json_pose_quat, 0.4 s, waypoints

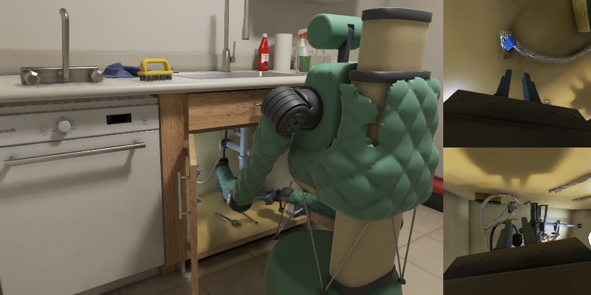R 639 -126 93, 91 17 -38, -29 92 -27, 20. L 818 -11 26, -5 -14 -99, -75 -65 13, 24. Base. Camera -741 991 906, 82 -50 -28, -52 -85 1
{"right": {"position": [0.639, -0.126, 0.093], "rotation": [0.555, -0.201, 0.807, -0.030], "gripper": 0.020}, "left": {"position": [0.818, -0.011, 0.026], "rotation": [0.074, 0.909, -0.411, 0.004], "gripper": 0.024}, "base": [0.000, 0.000, 0.000]}

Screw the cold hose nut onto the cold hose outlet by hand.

{"right": {"rotation": [0.555, -0.201, 0.806, -0.030]}, "left": {"position": [0.841, -0.005, 0.030], "rotation": [0.097, 0.929, -0.356, -0.031]}, "base": [0.000, 0.000, -0.001]}
